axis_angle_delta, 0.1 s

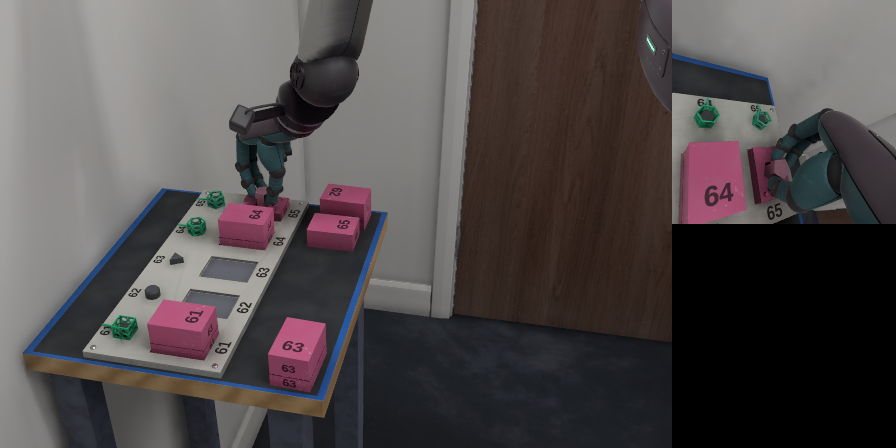R 588 -137 32, 3 -3 -100, 81 -58 4, 17, tips 15 30 124, 24 62 126, 6 62 125, -10 42 56, -22 42 51. Base. Camera 260 761 572, 21 -82 -53, -97 -24 -1

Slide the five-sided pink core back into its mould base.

position: 0.0 0.0 1.2; gripper: 3.1; thumb: 0.0 -1.0 0.0; index: 0.0 1.2 0.0; middle: 0.0 1.1 0.0; ring: 0.0 -0.1 0.2; little: 0.0 0.0 0.2
